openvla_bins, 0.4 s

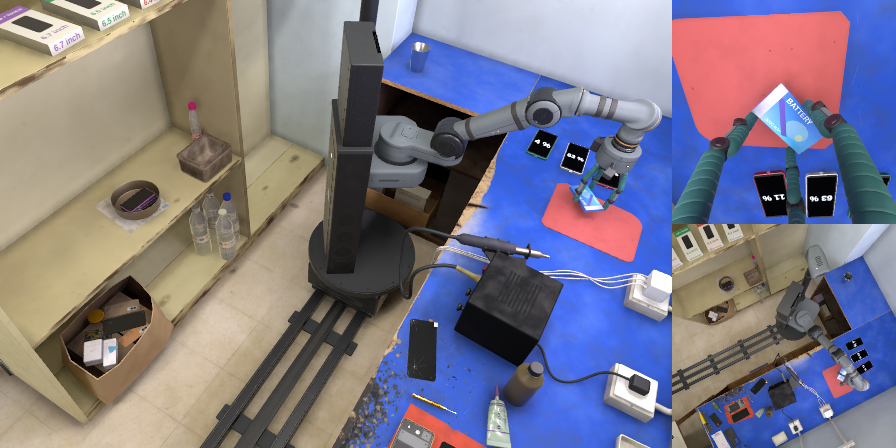R 769 -82 1526, -7 67 74, -98 7 -16, 81. Base. Camera 1835, 7 -66 -74

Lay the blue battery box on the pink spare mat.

127 136 135 128 128 128 144 128 128 128
